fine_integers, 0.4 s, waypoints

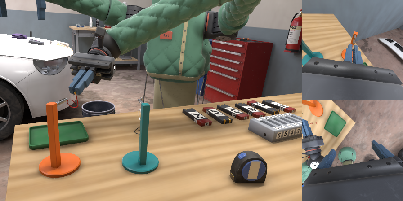R 807 -353 325, 0 0 -100, 0 -100 0, 110. L 915 -136 169, 92 0 -38, 0 -100 2, 5. Camera 1415 145 340, -93 -18 -33, -22 97 6
80685,-35300,32524,-31406,7,38,11000,91487,-13633,16856,25997,232,17361,508

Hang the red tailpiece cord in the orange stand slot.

80692,-35282,32522,-31414,6,22,11000,93421,-13983,17382,25658,-273,17863,592
